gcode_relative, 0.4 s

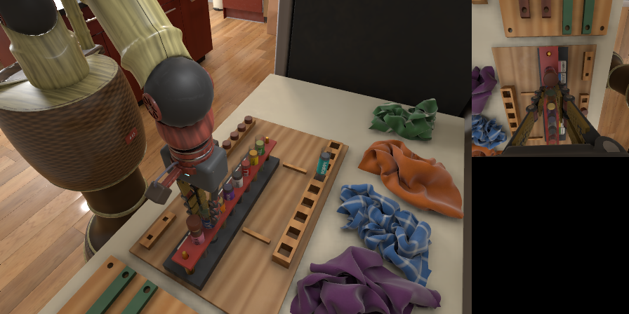R 592 -273 141, -2 5 -100, -98 20 3, 22. Camera 759 -543 595, -25 67 -70, 95 31 -4

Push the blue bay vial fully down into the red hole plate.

G91 G1 X0.1 Y5.1 Z1.1 A-5.0 B0.0 C0.0 S12.4
